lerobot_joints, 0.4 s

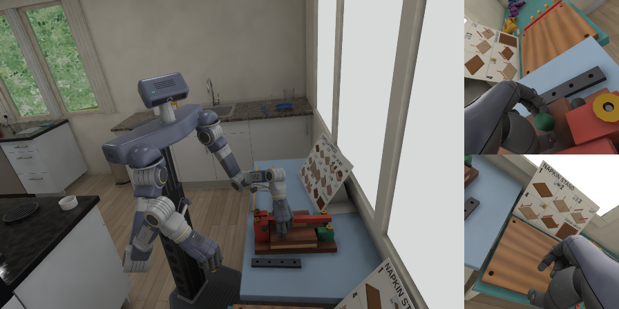R joints 73 45 -41 115 55 -105 -6, 414 -360 242, 0 0 -100, 99 17 0, 18, tips 15 24 125, 16 69 125, 7 44 74, -10 40 66, -22 39 59. L joints 2 30 -23 86 33 -83 -32, 506 6 93, 0 0 -100, -52 86 0, 29, tips 17 -26 124, 24 -70 125, 5 -71 126, -10 -40 64, -21 -39 58. Torso joints 658. Base. Camera 820 -789 887, -48 76 -43, 87 47 -13
{"right_j1.pos": 73.0, "right_j2.pos": 45.3, "right_j3.pos": -40.9, "right_j4.pos": 115.1, "right_j5.pos": 54.6, "right_j6.pos": -105.0, "right_j7.pos": -6.4, "right_grip.pos": 19, "right_thumb_x.pos": 15.0, "right_thumb_y.pos": 23.6, "right_thumb_z.pos": 124.8, "right_index_x.pos": 15.6, "right_index_y.pos": 69.1, "right_index_z.pos": 125.4, "right_middle_x.pos": 6.6, "right_middle_y.pos": 43.8, "right_middle_z.pos": 73.8, "right_ring_x.pos": -9.9, "right_ring_y.pos": 40.0, "right_ring_z.pos": 65.7, "right_little_x.pos": -21.6, "right_little_y.pos": 39.1, "right_little_z.pos": 59.0, "left_j1.pos": 2.0, "left_j2.pos": 30.4, "left_j3.pos": -23.4, "left_j4.pos": 86.3, "left_j5.pos": 33.0, "left_j6.pos": -82.9, "left_j7.pos": -32.0, "left_grip.pos": 30, "left_thumb_x.pos": 17.2, "left_thumb_y.pos": -26.4, "left_thumb_z.pos": 124.2, "left_index_x.pos": 24.0, "left_index_y.pos": -70.1, "left_index_z.pos": 125.5, "left_middle_x.pos": 5.5, "left_middle_y.pos": -70.8, "left_middle_z.pos": 125.6, "left_ring_x.pos": -9.5, "left_ring_y.pos": -39.8, "left_ring_z.pos": 64.2, "left_little_x.pos": -21.3, "left_little_y.pos": -39.0, "left_little_z.pos": 57.9, "t1.pos": 658.1, "forward.pos": 0.0, "left.pos": 0.0, "turn_left.pos": 0.0}

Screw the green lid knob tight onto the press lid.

{"right_j1.pos": 73.0, "right_j2.pos": 45.3, "right_j3.pos": -41.0, "right_j4.pos": 115.1, "right_j5.pos": 54.6, "right_j6.pos": -104.9, "right_j7.pos": -6.3, "right_grip.pos": 18, "right_thumb_x.pos": 15.2, "right_thumb_y.pos": 22.8, "right_thumb_z.pos": 124.8, "right_index_x.pos": 15.5, "right_index_y.pos": 69.0, "right_index_z.pos": 125.4, "right_middle_x.pos": 6.5, "right_middle_y.pos": 43.9, "right_middle_z.pos": 73.9, "right_ring_x.pos": -9.9, "right_ring_y.pos": 39.9, "right_ring_z.pos": 65.7, "right_little_x.pos": -21.4, "right_little_y.pos": 39.1, "right_little_z.pos": 59.0, "left_j1.pos": -8.9, "left_j2.pos": 24.7, "left_j3.pos": -23.8, "left_j4.pos": 94.4, "left_j5.pos": -2.5, "left_j6.pos": -82.2, "left_j7.pos": 20.2, "left_grip.pos": 26, "left_thumb_x.pos": 15.2, "left_thumb_y.pos": -30.4, "left_thumb_z.pos": 124.2, "left_index_x.pos": 23.9, "left_index_y.pos": -69.7, "left_index_z.pos": 125.4, "left_middle_x.pos": 6.5, "left_middle_y.pos": -70.8, "left_middle_z.pos": 125.6, "left_ring_x.pos": -9.5, "left_ring_y.pos": -39.8, "left_ring_z.pos": 66.2, "left_little_x.pos": -21.3, "left_little_y.pos": -38.9, "left_little_z.pos": 59.9, "t1.pos": 658.1, "forward.pos": 0.0, "left.pos": -0.1, "turn_left.pos": 0.0}
